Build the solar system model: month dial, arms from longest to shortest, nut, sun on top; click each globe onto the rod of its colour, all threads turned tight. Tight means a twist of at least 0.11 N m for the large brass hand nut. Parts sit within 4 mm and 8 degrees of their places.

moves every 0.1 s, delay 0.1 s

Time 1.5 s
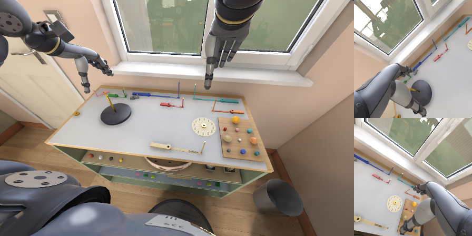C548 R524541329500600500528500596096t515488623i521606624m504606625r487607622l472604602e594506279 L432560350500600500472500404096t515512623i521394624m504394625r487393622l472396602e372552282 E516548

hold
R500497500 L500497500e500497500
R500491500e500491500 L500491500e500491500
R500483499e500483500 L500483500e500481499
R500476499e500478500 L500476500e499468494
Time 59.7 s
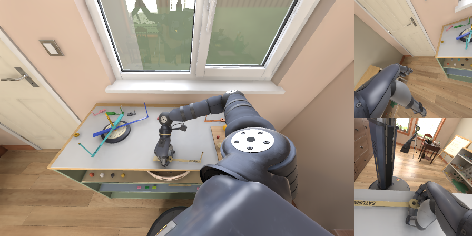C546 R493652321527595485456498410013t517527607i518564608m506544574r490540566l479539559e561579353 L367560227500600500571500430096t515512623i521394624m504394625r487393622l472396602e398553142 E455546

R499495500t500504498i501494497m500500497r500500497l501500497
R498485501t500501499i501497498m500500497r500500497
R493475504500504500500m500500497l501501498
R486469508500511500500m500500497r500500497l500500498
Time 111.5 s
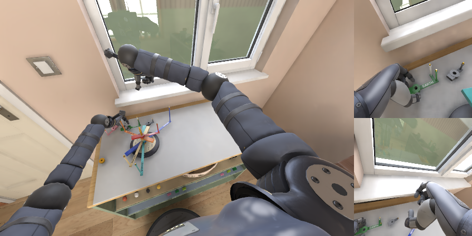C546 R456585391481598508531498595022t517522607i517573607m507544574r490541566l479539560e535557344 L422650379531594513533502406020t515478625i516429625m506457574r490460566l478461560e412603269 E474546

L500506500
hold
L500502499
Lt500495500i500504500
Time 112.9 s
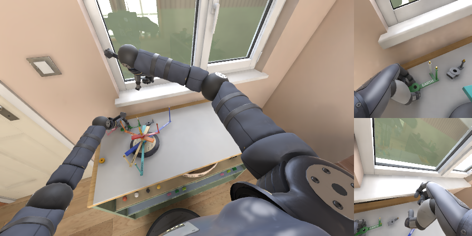C546 R456584391481598508531498595022t517522607i517573607m507544574r490541566l479539560e534557344 L422652379531594513533502406012t516474625i515437626m506457573r490460565l479461559e413604269 E474546

L500493500i503517494m500500497r500500497
L500483500500501500500m500500497r500500497l501500497
L501467500500505500500t502485496i502512496m500500497r500500497e487488500
L503456498500510500500t502490498i501508498m500500497r500500497l500500498
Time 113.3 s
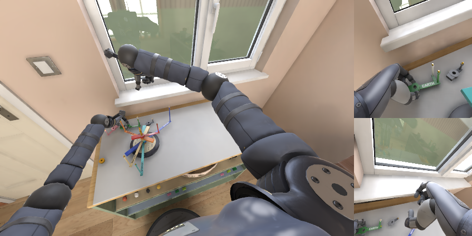C546 R457585391481598508531498595022t517522607i517573607m507544574r490541566l479539560e535557344 L422647378532594512532502405010t514472625i516437625m506456569r490460562l479461556e412603269 E474546

L505450496500515500500t502488497i501510497m500500497r500500497l500500498
L508451494500517499500t502487496i501512496m500500497l500500498
L512452491500517499500t503485496i502514495m500500497r500499498l500499498
L518455486500518500500t503483496i503516495m500500497r500499498
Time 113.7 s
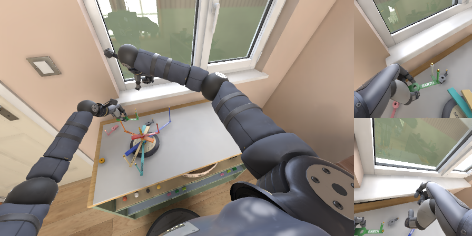C546 R457584391481598508531498595022t517522607i517573607m507544574r490541566l479539560e535557344 L426624376534594504507502400011t515472625i515437625m507456565r490460558l479460553e405594271 E474546

L525462480500518500500t503482495i503517494m500499498l500499499
L531471475500517500500t502481494i502518494r500499499l500499499
L535480472500517500500i502518494m500499499
L538487471499517499500r499499499l500499499
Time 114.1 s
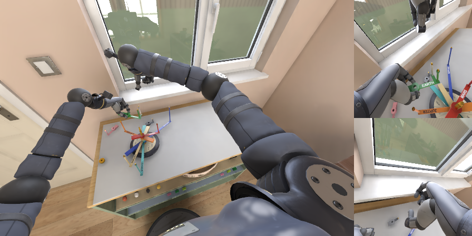C546 R456584391481598508531498595022t517522607i517573607m507544574r490541566l479539560e535557344 L438611366533594496481503402010t515471625i515437625m507455563r490459557l478459551e402593270 E474546

L536495473499514499500
L532500476500510499500
L523503482500505500500t503482495r500498499
L515504488499502500500
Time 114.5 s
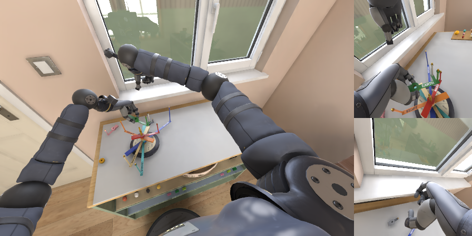C546 R456584391481598508531498595022t517522607i517573607m507544574r490541566l479539560e534557344 L451610356533594491467503406011t515471624i515437625m507455563r490458556l478458551e403595268 E474546

L507502494e498501498
Le498499499
hold
Lt502484496i503516495
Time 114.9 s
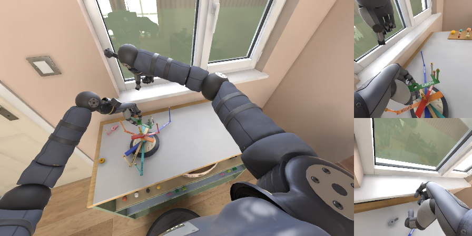C546 R457584391481598508531498595022t517522607i517573607m507544574r490541566l479539560e535557344 L453610354533594490466502406011t515471625i515437625m507455563r490457556l478458551e403597267 E474546

Lt501492498i501509497
L501500498500499500500
L501500495500497500500t501491498r500500501
L500500494500496500500i501509498m500500501
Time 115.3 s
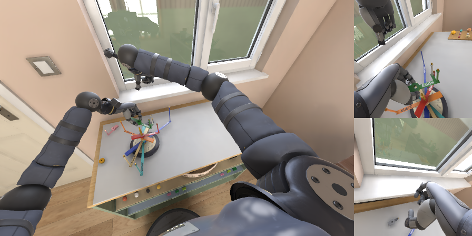C546 R456584391481598508531498595022t517522607i517573607m507544574r490541566l479539560e535557344 L453610353533594491468502405012t515472625i515437625m507455563r490457556l478458551e402597266 E474546

L500499494500497500500
L501499494500497500500
L501499494500497500500
L501500494500497500500
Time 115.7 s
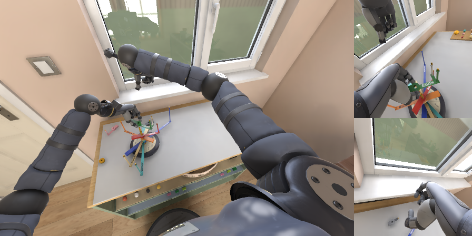C546 R456584391481598508531498595022t517522607i517573607m507544574r490541566l479539560e535557344 L454610350533594492473502404012t515472625i515436626m507455563r490457556l478458551e401599264 E474546

L501500494500497500500
L500501495500497500500
L500502496500497500500
L501503498
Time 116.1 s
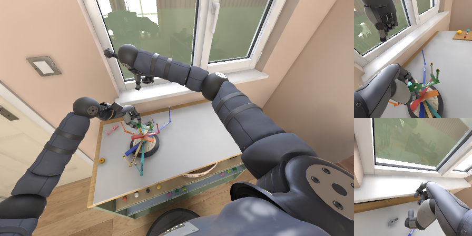C546 R457584391481598508531498595022t517522607i517573607m507544574r490541566l479539560e535557344 L454611348534594494477502403012t515472625i515436626m507455563r490457556l478458551e400600263 E474546

L500504499
L500505500
L500506500
L500506499
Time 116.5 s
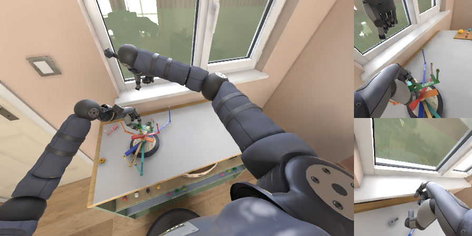C546 R457584391481598508531498595022t517522607i517573607m507544574r490541566l479539560e535557344 L454613348534594494477502403012t515472625i515436626m507455563r490457556l478458551e400601262 E474546

L500505499
L500505500
L500505500
L500505500
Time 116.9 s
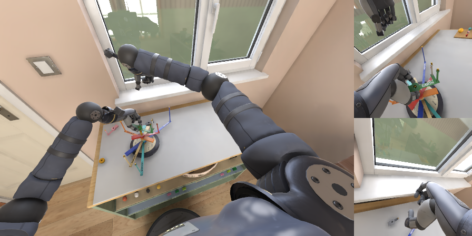C546 R457584391481598508531498595022t517522607i517573607m507544574r490541566l479539560e535557344 L454615348534594494477502403012t515472625i515436626m507455563r490457556l478458551e400602261 E474546

L500505500
L500506500
L500506499
L500506499
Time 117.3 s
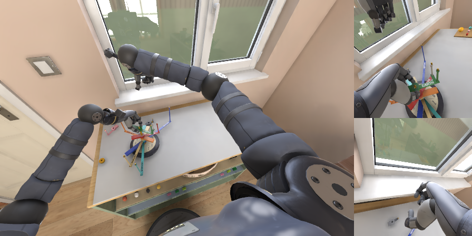C546 R456584391481598508531498595022t517522607i517573607m507544574r490541566l479539560e535557344 L454618348534594494477502403012t515472625i515436626m507455563r490457556l478458551e401603260 E474546

L501505500
hold
L500500500
hold
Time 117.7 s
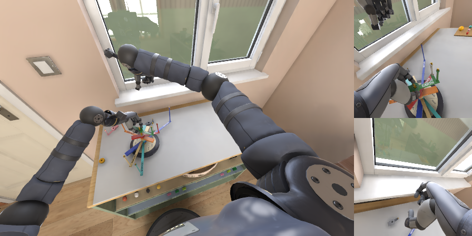C546 R456584391481598508531498595022t517522607i517573607m507544574r490541566l479539560e535557344 L454619348534594494477502403012t515472625i515436626m507455563r490457556l478458551e401604259 E474546

hold
L500507500
L500514500
L500516500
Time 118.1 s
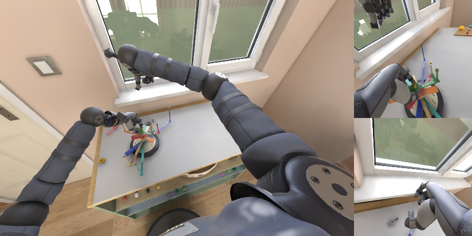C546 R456584391481598508531498595022t517522607i517573607m507544574r490541566l479539560e535557344 L454622348534594494477502403012t515472625i515436626m507455563r490457556l478458551e401605259 E474546

L500514500
L500511500
L500508500t500493499i501508498l500500501
L500505500t500498500i500503500l500500501
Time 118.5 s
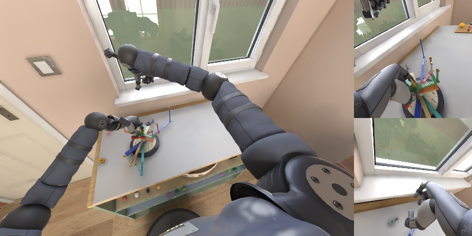C546 R456584391481598508531498595022t517522607i517573607m507544574r490541566l479539560e535557344 L454627348534594494477502403012t515473625i515436626m507455563r490457556l478458551e402607257 E474546

Lt500501500i500499500l500500499
Lt500502500i500498500l500500499
Lt500503500i500496500
Lt500504500i500496500
Li500495500m500499503r500502504l501502502
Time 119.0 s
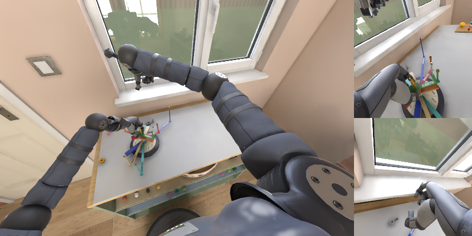C546 R456584391481598508531498595022t517522607i517573607m507544574r490541566l479539560e535557344 L454628348534594494477502403016t515475625i515434626m507455563r490457557l478458550e402607257 E474546

Lt500502499m500502507r500501504l501502505
Lm500502508r500502506l501501504
Lm500501507r500500504l500499504
Lm500500502r500500502l500500504
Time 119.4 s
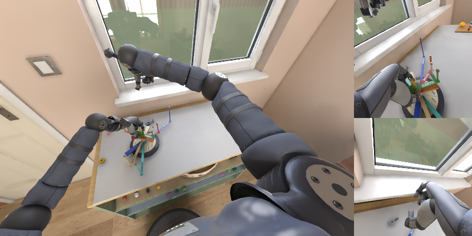C546 R456584391481598508531498595022t517522607i517573607m507544574r490541566l479539560e535557344 L454628348534594494477502403020t515478624i515429626m507457570r490458561l478460554e402607257 E474546

Lm500500502r500500502l501501504
Ll501501503
hold
Lr500501501
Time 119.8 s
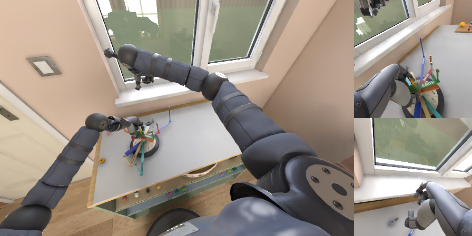C546 R456584391481598508531498595022t517522607i517573607m507544574r490541566l479539560e535557344 L454628348534594494477502403020t515478624i515429626m507457573r490459565l479461559e402607257 E474546

L500499500r500501501
L496492500
L490484502500499500500r500500501
L477478505500494501500
L466476508500489502500
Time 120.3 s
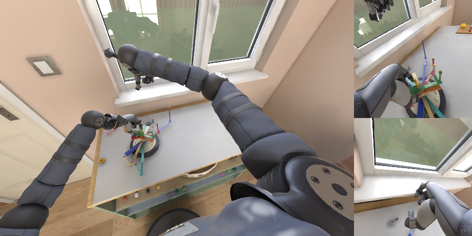C546 R456584391481598508531498595022t517522607i517573607m507544574r490541566l479539560e534557344 L449622349533594495481502402020t515478624i515429626m507457574r490460566l479461560e400604258 E474546

L461477512500485502500
L461479516500483502500
L462480519500482502500
L462482520500482503500
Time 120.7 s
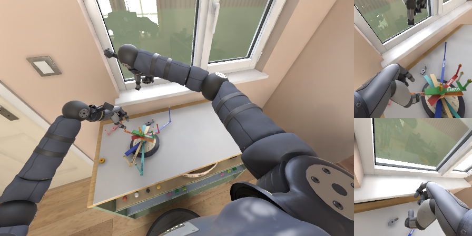C546 R457584391481598508531498595022t517522607i517573607m507544574r490541566l479539560e535557344 L434614355531595502502502400020t515478624i515429626m507457574r490460566l479461560e397600259 E474546

L462492521500482503500
L462504522500482503500
L465517520500482503500
L468527518499482503500
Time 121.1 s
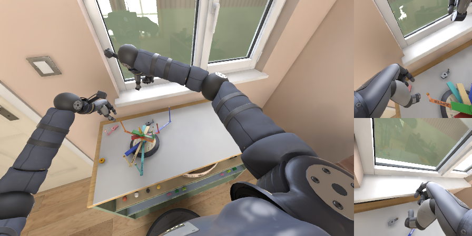C546 R457584391481598508531498595022t517522607i517573607m507544574r490541566l479539560e535557344 L416613365525596510532502405020t515478624i515429626m507457574r490460566l479461560e397595263 E474546

L472535516499482503500
L475538514499481503500e510506505
L478540513499481503500e512506506
L480540512499482503500e514506508
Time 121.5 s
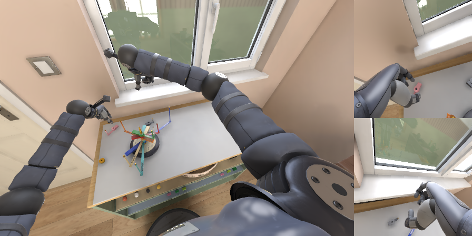C546 R457584391481598508531498595022t517522607i517573607m507544574r490541566l479539560e535557344 L405627371519597514554501416020t515478624i515429626m507457574r490460566l479461560e400597264 E474546

L484541509499486502500e515507508
L487538507500490501500e514506507
L493530504500495501500
L498520502500498501500
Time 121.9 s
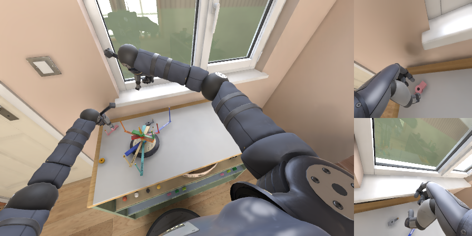C546 R456584391481598508531498595022t517522607i517573607m507544574r490541566l479539560e535557344 L398643375515598516568501427020t515478624i515429626m507457574r490460566l479461560e406599268 E474546

L500510500
L500503500
hold
L500500500
L500501500
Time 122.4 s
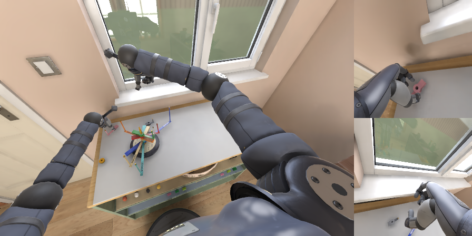C546 R456585391481598508531498595022t517522607i517573607m507544574r490541566l479539560e535557344 L397647375514598516569502428020t515478624i515429626m507457574r490460566l479461560e408600269 E474546

L500505500
L499510501
L499512501
L500511500
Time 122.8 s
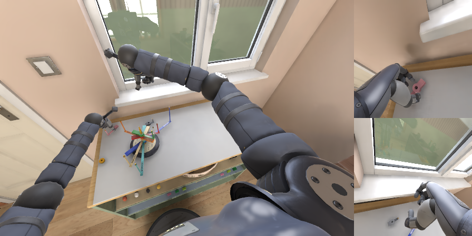C546 R456585391481598508531498595022t517522607i517573607m507544574r490541566l479539560e535557344 L397650376514598516569502428020t515478624i515429626m507457574r490460566l479461560e408600269 E474546

L501507500
hold
hold
L500502500t501497501i500506500
